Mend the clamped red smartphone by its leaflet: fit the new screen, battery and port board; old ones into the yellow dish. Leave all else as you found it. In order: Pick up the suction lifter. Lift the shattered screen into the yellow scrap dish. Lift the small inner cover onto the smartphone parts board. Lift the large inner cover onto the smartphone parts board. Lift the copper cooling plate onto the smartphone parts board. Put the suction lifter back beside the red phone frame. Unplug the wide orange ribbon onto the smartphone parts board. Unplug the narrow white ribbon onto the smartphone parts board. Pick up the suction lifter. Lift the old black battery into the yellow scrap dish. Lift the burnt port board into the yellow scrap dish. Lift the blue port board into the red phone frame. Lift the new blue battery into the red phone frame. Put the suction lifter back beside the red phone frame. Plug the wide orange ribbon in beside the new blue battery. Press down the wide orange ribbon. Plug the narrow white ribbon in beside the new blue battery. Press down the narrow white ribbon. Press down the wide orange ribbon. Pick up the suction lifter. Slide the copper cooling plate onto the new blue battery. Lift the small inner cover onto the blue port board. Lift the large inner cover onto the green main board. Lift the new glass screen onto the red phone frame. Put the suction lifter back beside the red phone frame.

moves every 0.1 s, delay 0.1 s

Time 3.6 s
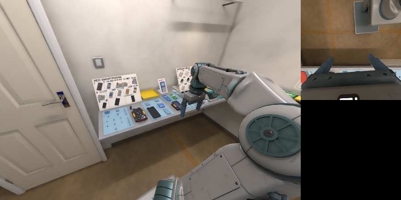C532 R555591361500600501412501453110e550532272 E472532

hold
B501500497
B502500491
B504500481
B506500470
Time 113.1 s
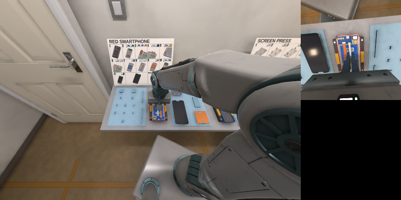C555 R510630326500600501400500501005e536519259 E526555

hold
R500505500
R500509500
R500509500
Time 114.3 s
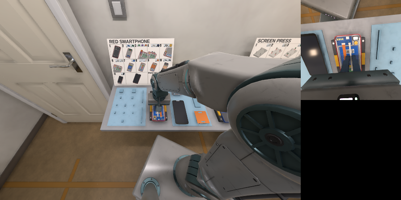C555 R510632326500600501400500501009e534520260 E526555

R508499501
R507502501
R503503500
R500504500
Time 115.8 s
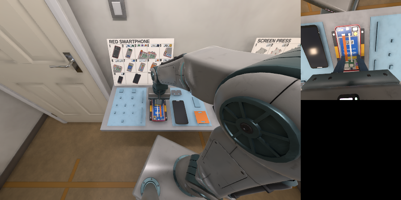C555 R510629334500600501400500501036e531520262 E526555

R484501548
R486501542
R489500533
R491500526
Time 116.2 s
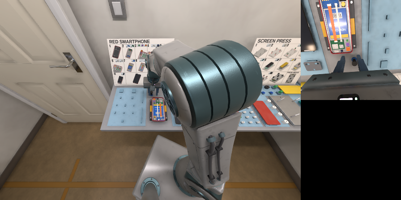C555 R503629353501600500400501501036e517527275 E526555

R494502516
R497504508
hold
hold
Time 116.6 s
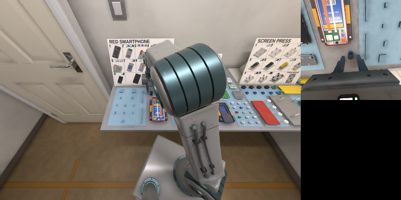C555 R501630359500600500400500501036e513531281 E526555

hold
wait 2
R500510500
R500519500
R500521500
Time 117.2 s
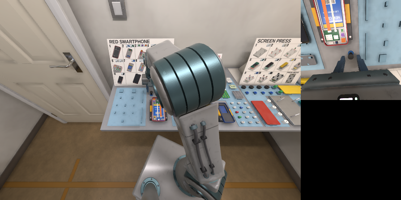C555 R501631359500600501400500501036e512532282 E526555

R500516500e493506504
R501511500
R500507500
hold
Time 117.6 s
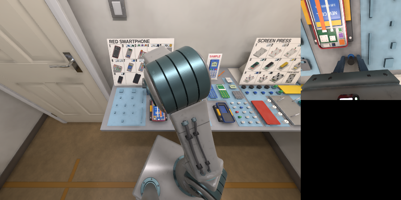C555 R501638359500600501400500501036e510534284 E526555

hold
R500500500500500500464
hold
hold
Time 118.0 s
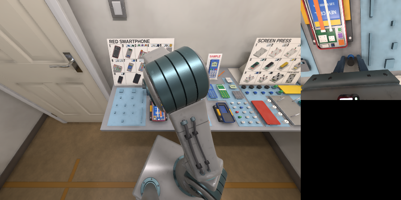C555 R501639359500600501400500501025e510534284 E526555

hold
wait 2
R500494500
R501487499
R506474496
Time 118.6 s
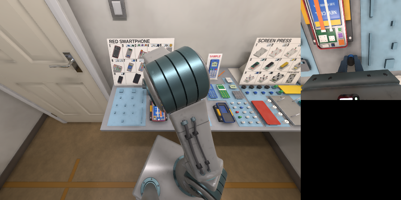C555 R501638359500600500400500501019e510534284 E526555

R515468491
R529474484
R541484476
R548492472
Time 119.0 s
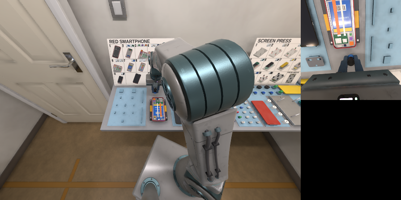C555 R510627354500600501400500501019e517528278 E526555

R550497471
R549500471
R549500471
R549500472500499500500
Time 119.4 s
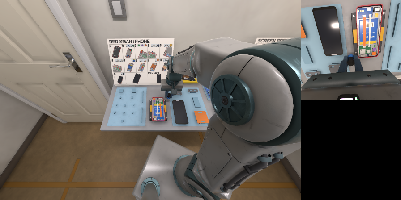C555 R530626342500600501400500501019e532521268 E526555

R549500472
R549500472
R549500471499500499500
R549500471
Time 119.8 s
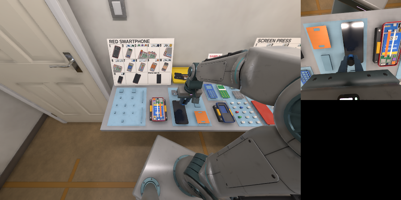C555 R550626330499600501400499500019e546518258 E526555

R547500472e528499475
R543502475e524500479
R537505478
R527510485
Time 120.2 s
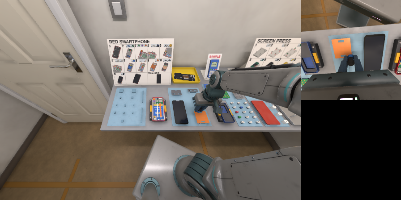C555 R569627319500600501400500500019e557518248 E526555

R517514491500499499500
R508514496
R503510499
hold
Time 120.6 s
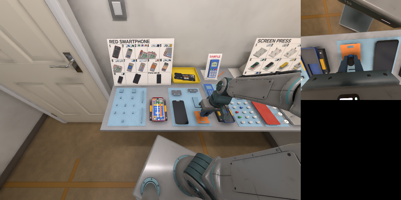C555 R575632315500600500400500499019e557518248 E526555

R500501500
hold
hold
R499505500
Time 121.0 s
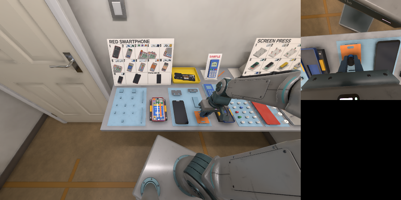C555 R575633315500600501400501499019e556518249 E526555

R499510500
R499510500
R500506500
R501504500
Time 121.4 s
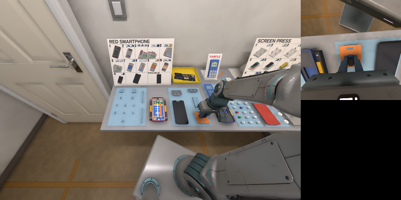C555 R575636315501600500400501499019e553518253 E526555

R500504500
hold
hold
R500502500
R500500500
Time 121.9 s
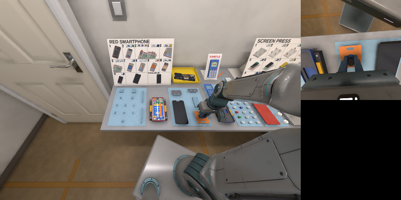C555 R575636315501600500400501499019e552518254 E526555

R500499500
R500496500
R500491500
R497485501
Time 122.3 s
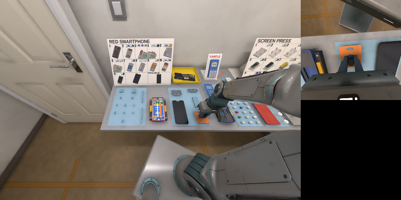C555 R575636315501600500400501499019e553518253 E526555

R486480502
R473479504
R460484506
R452492508
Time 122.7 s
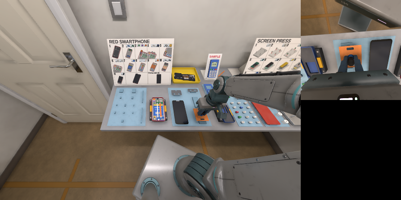C555 R569628316501600501400501499019e559518245 E526555

R447497509500501501500
R447499508
R447500508
R447501509500500500500
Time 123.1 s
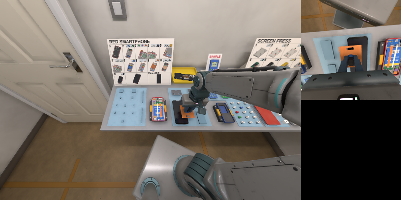C555 R549626319501600501400501500019e556518246 E526555

R448501509
R450500508
R456500507
R461500506
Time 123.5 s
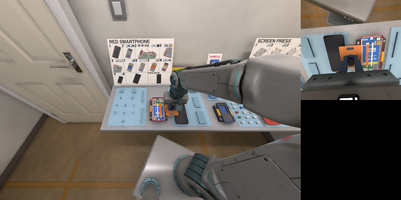C555 R527626323501600501400501500019e547518253 E526555

R469500505500501501500
R476500504
R485501503
R492502501
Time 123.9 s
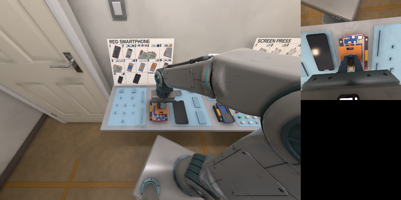C555 R513626325501600500400501501019e541519257 E526555

hold
hold
hold
R500505500
R500511500
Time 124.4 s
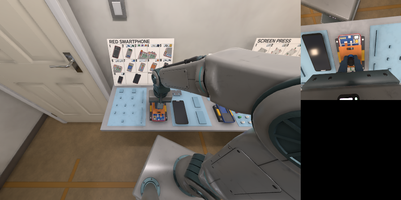C555 R511627326500600501400500501019e539519258 E526555

R500512501
R500509500
R501506500
R500504500
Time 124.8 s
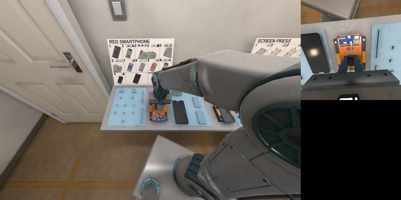C555 R511631326500600500400500501019e537519260 E526555

R500502500
R500502500
R500502499
R500502498
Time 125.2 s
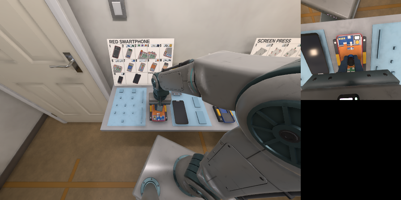C555 R511632326500600501400500501019e536519261 E526555

R500503499
R500505500e493501501
hold
hold
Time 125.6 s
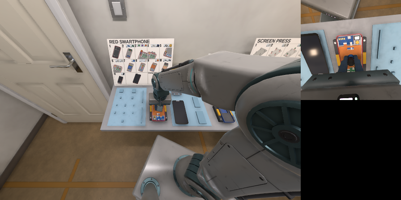C555 R511632326500600501400500501019e536519261 E526555

hold
R500504500500500504500
R500504500500500508500
R500504500500500511500
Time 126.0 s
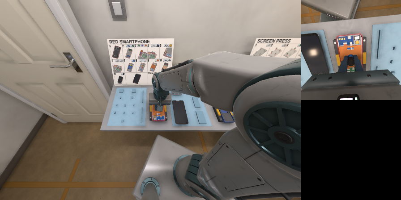C555 R511632326498600501400498501019e536519260 E526555

R500504500500500511500
R500504500500500511500
R500503500500500510500
R500501500500500506500
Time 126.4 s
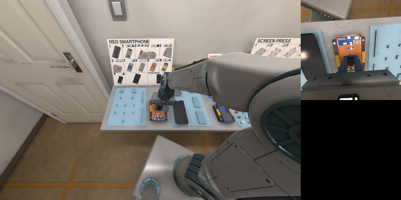C555 R511632326483599501401483501019e540519259 E526555

R500498500500500500500
R500495500500500492500
R500492500500500487500
R500494500500500489500
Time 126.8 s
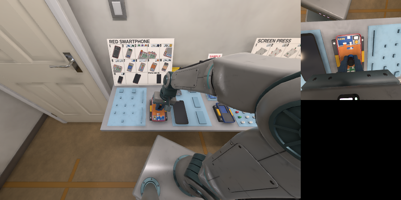C555 R511631326482598501402482501019e541519258 E526555

R500497500
hold
hold
R503496502
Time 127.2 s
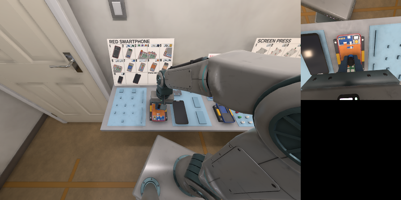C555 R511629326492600501400492501019e540519258 E526555

R507492504
R517492511
R527494518500500499500
R537497525500500498500
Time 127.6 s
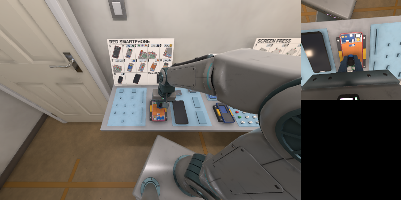C555 R515627328492600501400492501019e541519258 E526555

R542499528500500498500
R545500529500500498500
R545501530500500498500
R545500530500500498500
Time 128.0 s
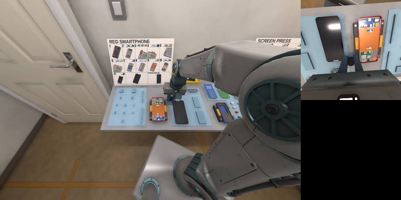C555 R532626339494600500400494501019e538520264 E526555

R545500530500500498500e489509529
R546500530501500498500
R545500530501500497500
R545500529
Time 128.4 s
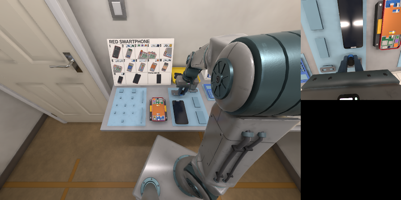C555 R551626351497600500400497501019e535523277 E526555

R543501528500500498500
R538504525
R532507521500500498500
R523511515
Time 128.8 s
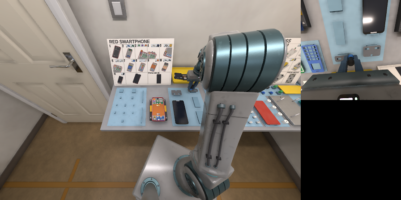C555 R568627363499600500400499501019e536529291 E526555

R514514509
R506513504
R502509501
R500504500
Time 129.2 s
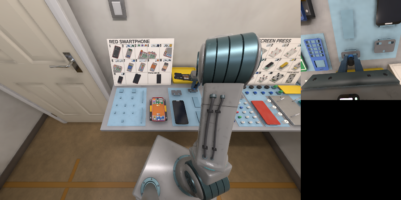C555 R575632367500600500400500501019e538533298 E526555

hold
hold
R500505500
R500509500e496504505
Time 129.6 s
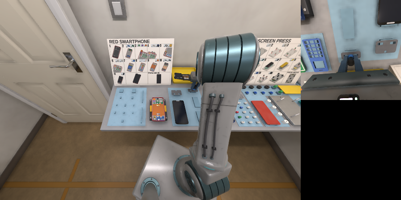C555 R575633367501600500400501501019e538534298 E526555

R500509500
R499506500
R500505500
R501504500
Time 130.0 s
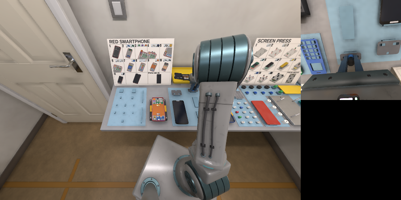C555 R575636367501600500400501501019e537535300 E526555

R501504500
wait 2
R501502500
R501500500
R501499500
R500496500
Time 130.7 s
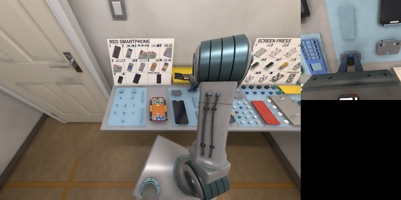C555 R575636367500600500400500501019e537535300 E526555

R499489499
R497483497
R487479488
R475478478
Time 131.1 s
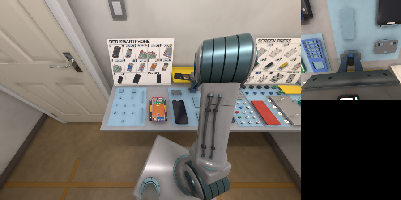C555 R575632367501600500400501501019e537533298 E526555

R464484469
R459492464
R457498462
R457499462
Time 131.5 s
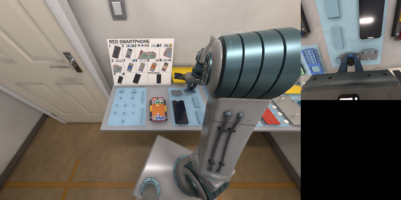C555 R561626355501600501400501501019e535525282 E526555

R457500462
R457500462
R457500462
R457500463
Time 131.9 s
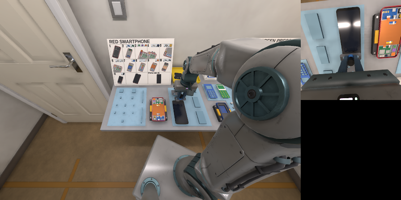C555 R543626339501600501400501501019e539520265 E526555

R457500463500501500500
R458500463
R462500466
R466500470
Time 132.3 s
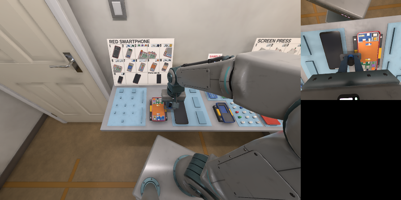C555 R525626324501600501400501501019e546518254 E526555

R472500476
R479500481
R487502488
R493503494
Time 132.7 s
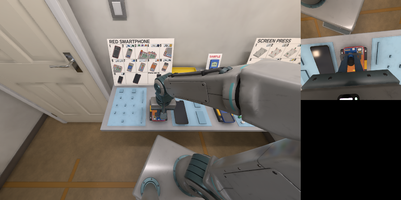C555 R513626314501600501400501501019e549518250 E526555

R497502498
hold
hold
R500506500
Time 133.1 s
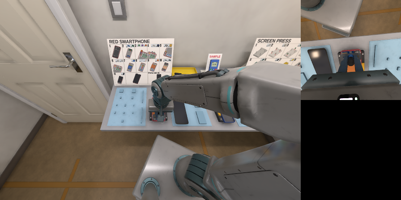C555 R511627312500600501400500501019e549518250 E526555

R500511500
R500512500
R500509500
R500506500
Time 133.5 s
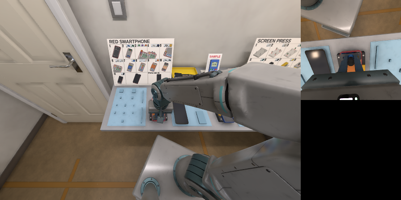C555 R511630312500600500400500501019e547518252 E526555

R500504500
R500502500
R500502500
R500504500
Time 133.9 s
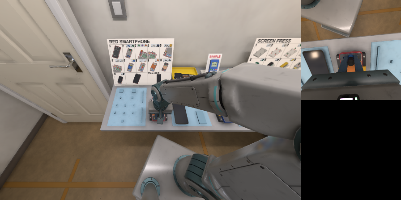C555 R511632312500600501400500501019e545518253 E526555

R500504500
R500505500
hold
hold
R500504500500500504500
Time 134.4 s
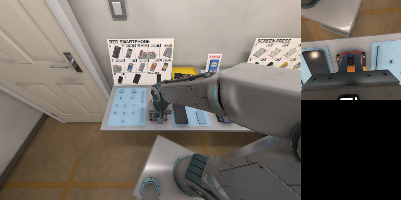C555 R511632312500600501400500501019e545518253 E526555

R501504500500500509500
R501504500500500511500
R501504501500500511500
R500504500500500510500
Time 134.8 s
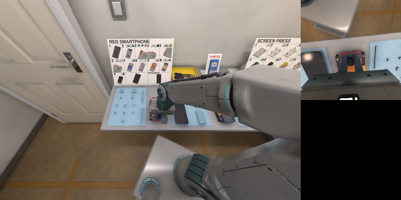C555 R511632312488599501401488501019e548518251 E526555

R500504501501500510500e509500500
hold
hold
R500504500500500500500
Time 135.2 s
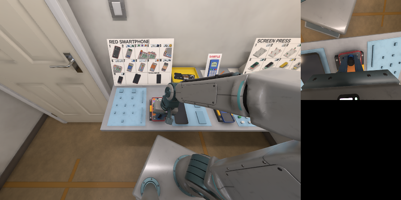C555 R511632312478597501403478501019e552518250 E526555

hold
hold
R500503500
R500501500
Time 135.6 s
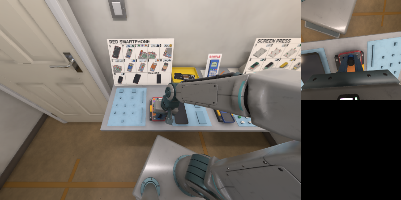C555 R511632312478597502403478501019e552518250 E526555

R500498499499500499500
R500495499499500492500
R500492500500500486500
R499494501500500489500
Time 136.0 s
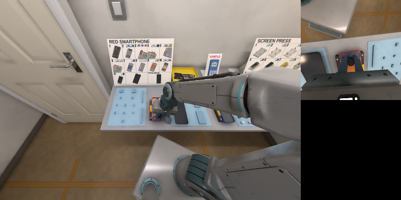C555 R511630312485599501401485501019e552518250 E526555

R500497500
hold
hold
R502496503
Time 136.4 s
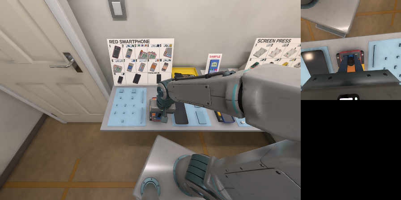C555 R511629312491600501400491501019e550518250 E526555

R506492509500500499500
R514493520
R521497532500500498500
R528499541500500498500
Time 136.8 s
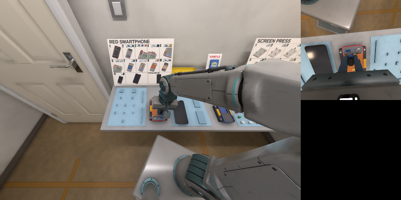C555 R515627318492600500400492501019e550518251 E526555

R531500546500500497500
R533500548
R532500549501500497500
R533500548501500497500
